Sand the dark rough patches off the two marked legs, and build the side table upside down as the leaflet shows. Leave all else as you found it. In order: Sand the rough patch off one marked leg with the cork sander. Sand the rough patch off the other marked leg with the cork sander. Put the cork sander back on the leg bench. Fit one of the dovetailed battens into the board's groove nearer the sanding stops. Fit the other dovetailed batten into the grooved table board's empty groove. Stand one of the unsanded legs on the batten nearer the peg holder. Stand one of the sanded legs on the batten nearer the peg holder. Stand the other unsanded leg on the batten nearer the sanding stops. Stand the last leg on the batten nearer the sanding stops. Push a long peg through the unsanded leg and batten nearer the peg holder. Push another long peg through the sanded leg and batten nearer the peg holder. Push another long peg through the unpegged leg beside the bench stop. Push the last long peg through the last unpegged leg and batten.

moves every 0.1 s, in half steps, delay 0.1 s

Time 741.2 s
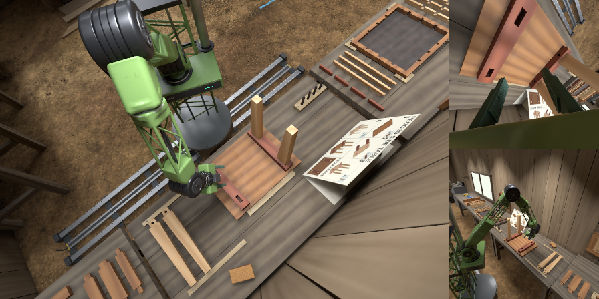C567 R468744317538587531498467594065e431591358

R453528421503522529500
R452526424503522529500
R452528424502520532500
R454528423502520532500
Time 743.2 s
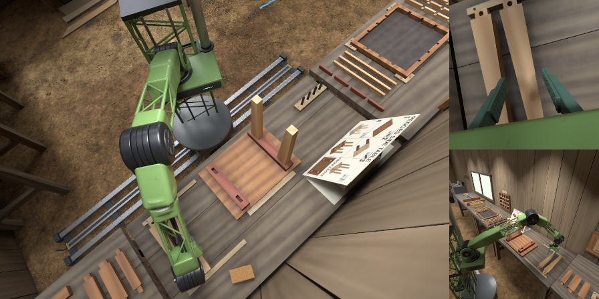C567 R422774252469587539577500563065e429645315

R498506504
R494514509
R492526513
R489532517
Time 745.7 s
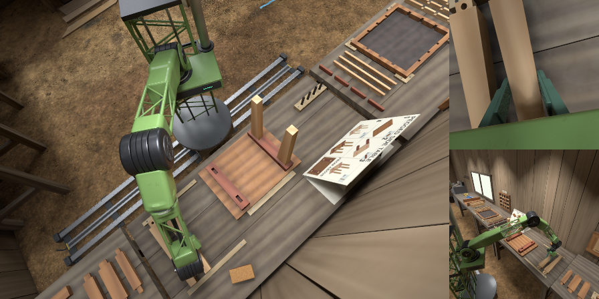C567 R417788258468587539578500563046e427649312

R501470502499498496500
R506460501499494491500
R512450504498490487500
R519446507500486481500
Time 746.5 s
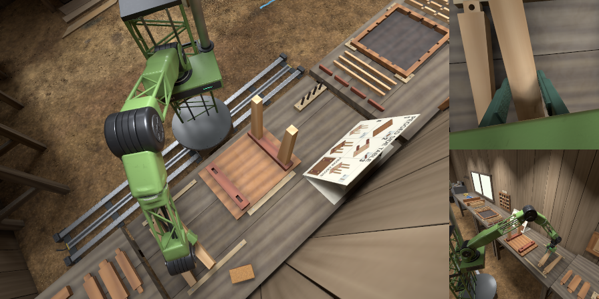C567 R423772261482593532565487574046e425632322

R538460521499480472500
R540460521497480471500
R541458523499480469500
R541460523499480469500
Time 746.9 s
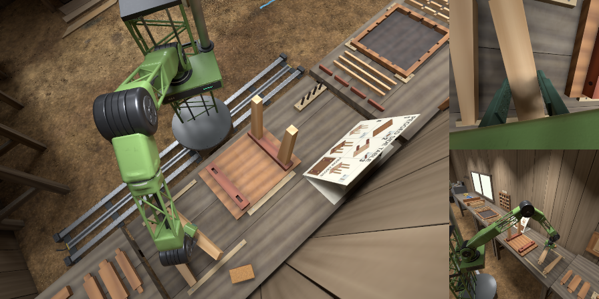C567 R432763265498596529549476584046e423621329

R541460523497480471500
R543460525497480471500
R544460526499478469500
R544462526499478469500
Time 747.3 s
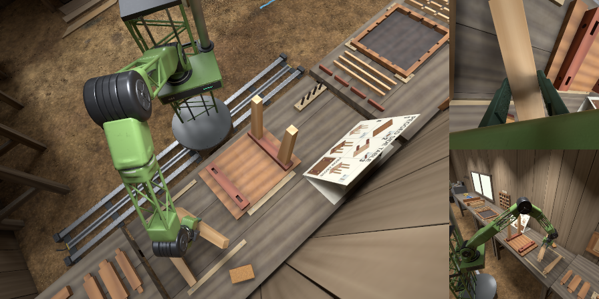C567 R441755270515595527529469591046e422613335

R544462526497480471500
R544462526497480471500
R544462526500480471500
R543462529500480471500
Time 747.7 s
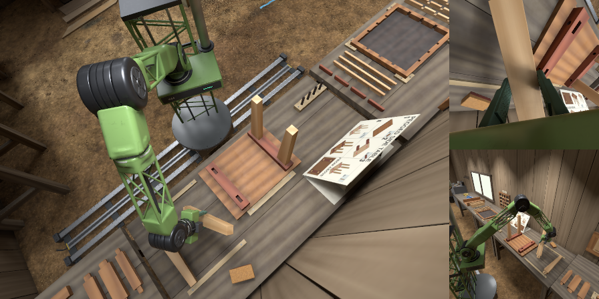C567 R450747276531591529507468594046e421608339

R543462529497478471500
R546460530497478471500
R546462530499480469500
R543464529499480469500
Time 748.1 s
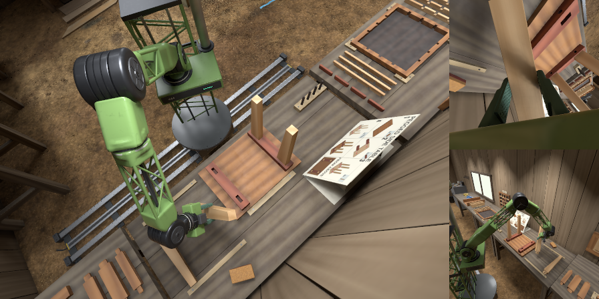C567 R460739282545583533484471594046e422604343

R541464530499478469500
R544462531499478469500
R544464531497480471500
R544466531499480472500
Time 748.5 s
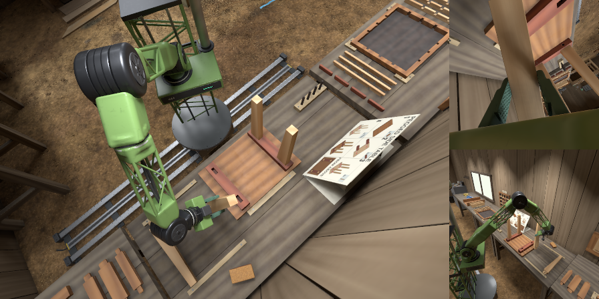C567 R470731289557572540464478591046e423603344

R545470532500478471500
R544474534499478469500
R539482530499482472500
R534490526499484477500
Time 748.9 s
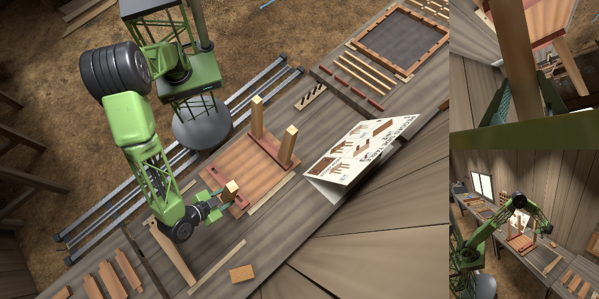C567 R479724296564559548446490584046e426603344

R524502518498486482500
R515506512500490488500
R506504506500496493500
R502502503
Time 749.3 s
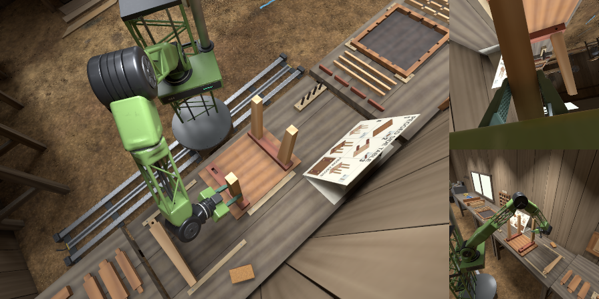C567 R485724300567551554437499578046e429606342

hold
hold
hold
R499502498
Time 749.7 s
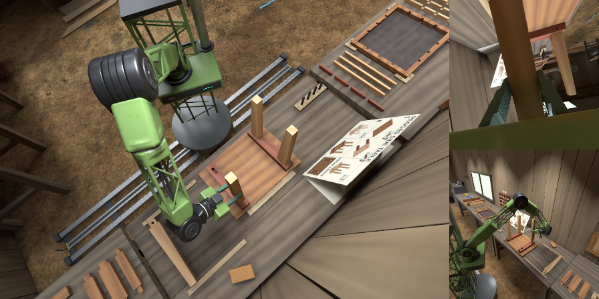C567 R485724301567550554437500578046e429606342

R499504498
R500510500
R500514500
R502518499
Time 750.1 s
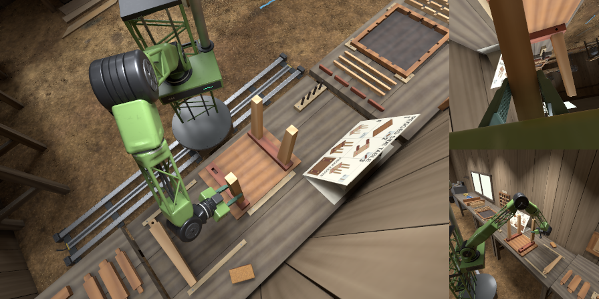C567 R485726301567550554437500578046e429607341

R500520500
R500524500
R499526498
R499528498
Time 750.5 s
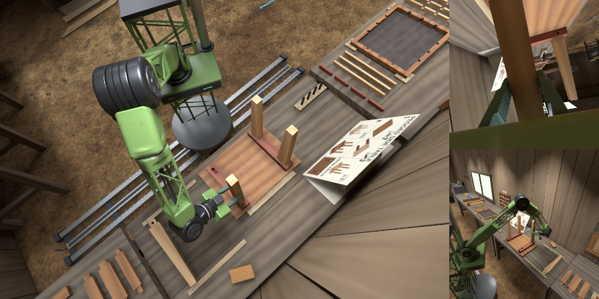C567 R485731300567550554437500578046e430610339

R500528500
R500524500
R500518500
R500510500
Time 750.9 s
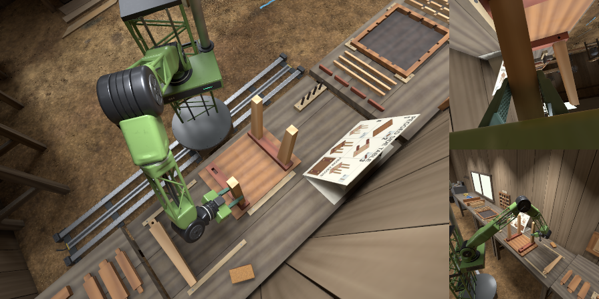C567 R485737300567550555437500578046e430614336

R500506500
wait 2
R500504500501500502519
R500502500
hold
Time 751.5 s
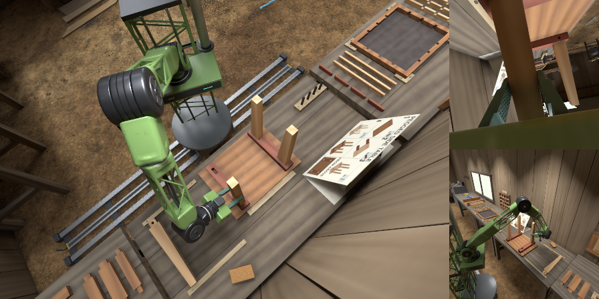C567 R485738300567550555437500578048e430615335

hold
R500498500
hold
hold
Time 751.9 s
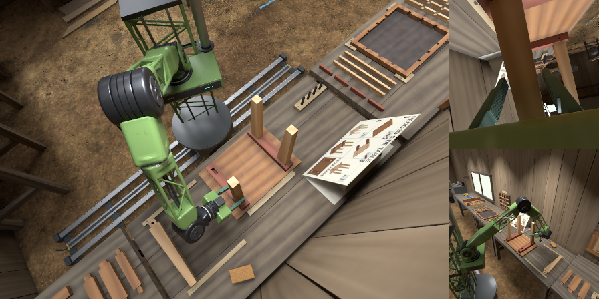C567 R485738300567550555437499578065e430614335

hold
hold
R495496496
R488492489
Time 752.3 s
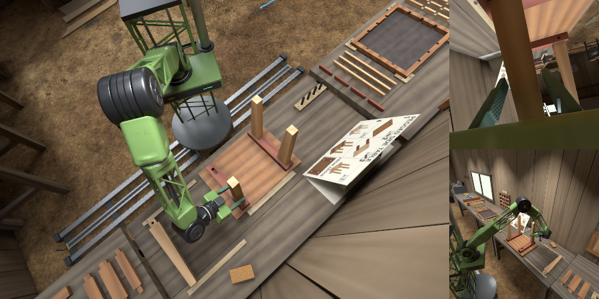C567 R485737300567550555437499578065e430614335

R476484482
R469480475499502503500
R461478466499506510500
R456482462501510516500
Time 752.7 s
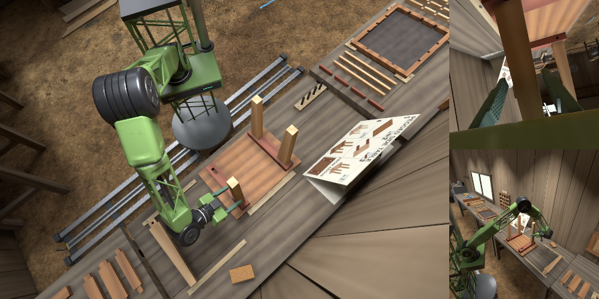C567 R481734297567551554437499578065e427613335

R456490459503516522500
R455500458503520527500
R455508458503520529500
R457512456503520529500
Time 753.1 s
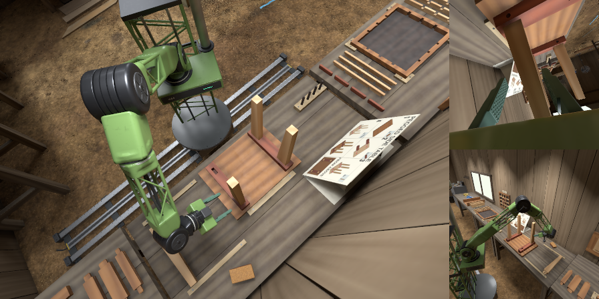C567 R471732288564560548447488584065e422611337

R457518456503522529500
R454520456503522529500
R455522458501520531500
R458524458501520531500
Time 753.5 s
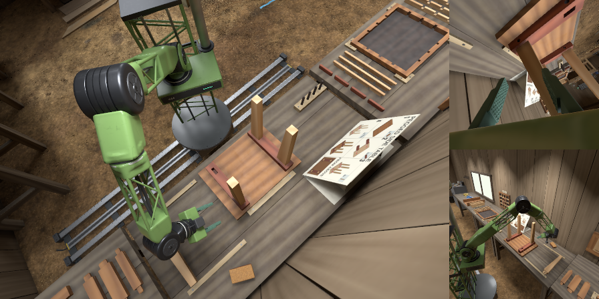C567 R461736278556572540466476591065e418611337

R456524459503522529500
R456526459504522531500
R456526459502520532500
R458526461501520531500
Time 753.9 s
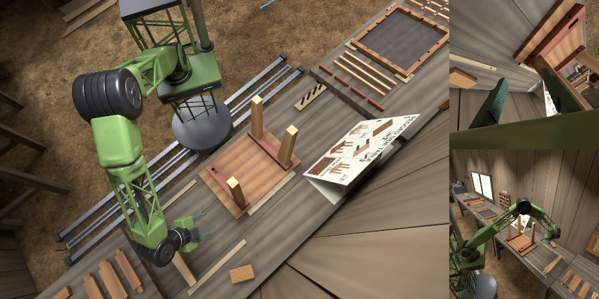C567 R451741269544583534487469594065e417613335

R456526462503520529500
R456528462503520529500
R458528461501522531500
R456528462501522531500
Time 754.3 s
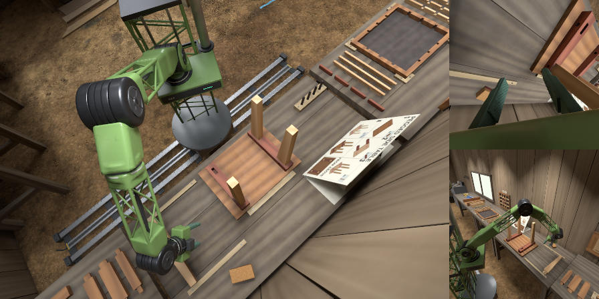C567 R442747260529591530509466594065e417617331

R457528464503520529500
R455530465504520531500
R456528466502520532500
R456528466501520531500
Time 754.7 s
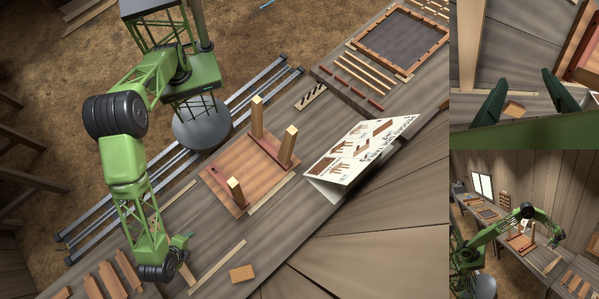C567 R432753252513595529531469590065e417624326

R456532466503522529500
R456532469504522531500
R457532471504520531500
R456532474503520529500
